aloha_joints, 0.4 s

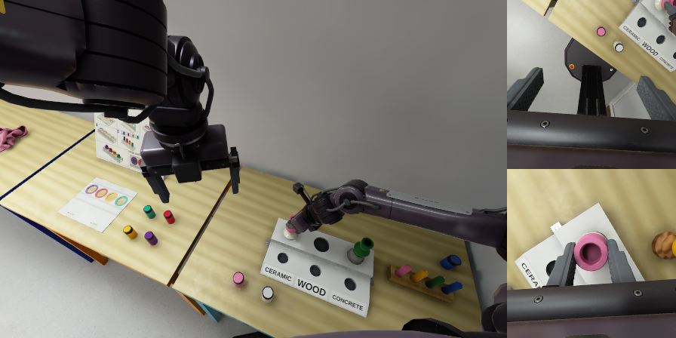R joints 45 60 -78 102 -39 -25 81, 474 -212 962, 35 21 -91, 53 -85 0, 34. L joints 162 12 -131 119 -36 51 -164, 374 39 1336, 0 0 -100, 0 -100 0, 110. Torso joints 942. Base. Camera 132 -15 1651, 65 -11 -75, -16 -99 0
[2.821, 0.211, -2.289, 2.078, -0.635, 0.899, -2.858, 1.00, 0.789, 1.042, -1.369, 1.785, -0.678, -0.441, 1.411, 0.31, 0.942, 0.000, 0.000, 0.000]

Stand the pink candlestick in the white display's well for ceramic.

[2.822, 0.211, -2.289, 2.078, -0.635, 0.899, -2.858, 1.00, 0.785, 1.043, -1.371, 1.784, -0.672, -0.440, 1.407, 0.54, 0.942, 0.000, 0.000, 0.000]
